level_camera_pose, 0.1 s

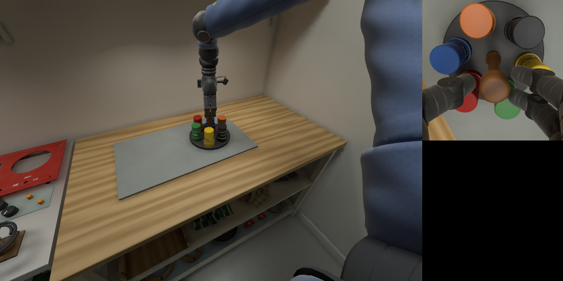R -10 406 710, 0 100 -1, 10 -1 -99, 39, tips 0 -31 176, 15 31 178, -15 30 178. Base. Camera 1433, 0 64 77, 100 0 0
R497602428500600499510499401039t500500500i500500500m500500500 B500500500

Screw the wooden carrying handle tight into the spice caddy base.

R497602428499600499554500416039
